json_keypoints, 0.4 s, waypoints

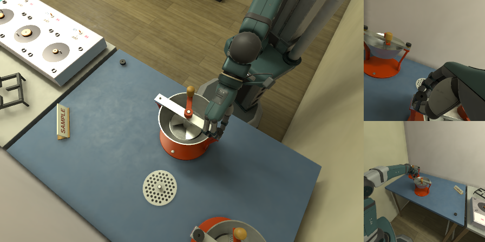R 567 316 192, 5 35 -94, 99 13 10, 19, tips 14 29 124, 21 63 125, 4 62 124. Camera 799 433 741, -26 -34 -90, -82 56 3
{"arm": {"points": [560.7, 274.7, 304.1, 547.8, 314.1, 189.9, 585.9, 318.9, 193.8], "thumb": [13.8, 29.1, 123.6], "index": [21.0, 63.1, 124.9], "middle": [4.2, 62.3, 124.2]}}

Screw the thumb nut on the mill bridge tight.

{"arm": {"points": [561.4, 273.2, 305.0, 542.6, 311.4, 189.9, 593.6, 317.9, 195.3], "thumb": [14.6, 22.5, 123.9], "index": [21.2, 70.7, 125.1], "middle": [4.3, 69.8, 124.5]}}
